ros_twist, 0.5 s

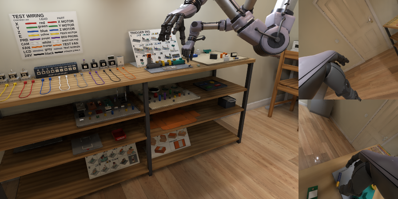R 422 -399 907, 1 1 -100, 43 90 1, 35, tips 15 12 125, 24 81 126, 5 43 74, -11 40 66, -27 37 60. L 472 334 1141, 12 23 -97, -62 -74 -25, 96, tips 15 12 123, 26 -105 124, 5 -106 125, -16 -106 122, -40 -102 103. Base. Camera 397 1125 1236, 20 -90 -39, -98 -20 -5

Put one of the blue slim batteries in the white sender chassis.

right_twist: {linear: {x: -0.003, y: -0.001, z: -0.013}, angular: {x: -0.01, y: 0.00, z: 0.11}}
right_gripper: {position: 0.035}
right_thumb: {thumb_x: 0.000, thumb_y: 0.000, thumb_z: 0.000}
right_index: {index_x: 0.000, index_y: 0.000, index_z: 0.000}
right_middle: {middle_x: 0.000, middle_y: 0.000, middle_z: 0.000}
right_ring: {ring_x: 0.000, ring_y: 0.000, ring_z: 0.000}
right_little: {little_x: 0.000, little_y: 0.000, little_z: 0.000}
left_twist: {linear: {x: 0.000, y: 0.000, z: 0.000}, angular: {x: 0.00, y: 0.00, z: 0.00}}
left_gripper: {position: 0.096}
left_thumb: {thumb_x: 0.000, thumb_y: 0.000, thumb_z: 0.000}
left_index: {index_x: 0.000, index_y: 0.000, index_z: 0.000}
left_middle: {middle_x: 0.000, middle_y: 0.000, middle_z: 0.000}
left_ring: {ring_x: 0.000, ring_y: 0.000, ring_z: 0.000}
left_little: {little_x: 0.000, little_y: 0.000, little_z: 0.000}
cmd_vel: {linear: {x: 0.000, y: 0.000}, angular: {z: 0.000}}
